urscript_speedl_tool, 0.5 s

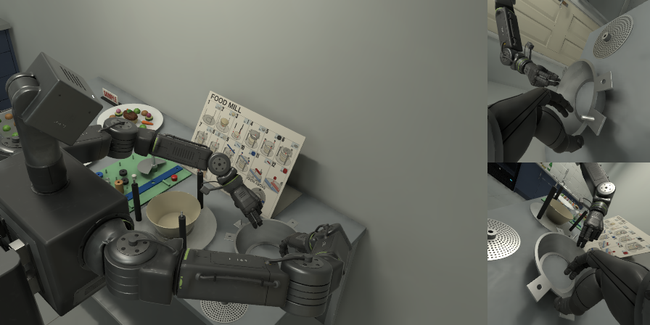R 181 974 846, -8 100 5, -57 -8 82, 40, tips 12 13 104, 20 65 105, 5 65 105, -9 34 56, -18 33 50. L 74 976 1001, 35 93 13, -55 9 83, 40, tips 12 -13 104, 20 -66 106, 5 -65 105, -8 -34 56, -18 -33 50. Base. Camera 1063, 3 60 80, 100 -5 0

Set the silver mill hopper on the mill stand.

speedl(in_tool([-0.002, -0.002, 0.048, 0.00, 0.01, 0.00]), a=5) # right
rq_move(128) # right
set_thumb([0.000, 0.000, 0.000]) # right
set_index([0.000, 0.000, 0.000]) # right
set_middle([0.000, 0.000, 0.000]) # right
set_ring([0.000, 0.000, 0.000]) # right
set_little([0.000, 0.000, 0.000]) # right
speedl(in_tool([0.017, 0.004, 0.041, 0.02, -0.01, 0.01]), a=5) # left
rq_move(125) # left
set_thumb([0.000, 0.000, 0.000]) # left
set_index([0.000, 0.000, 0.000]) # left
set_middle([0.000, 0.000, 0.000]) # left
set_ring([0.000, 0.000, 0.000]) # left
set_little([0.000, 0.000, 0.000]) # left
set_base([0.000, 0.000, 0.000])
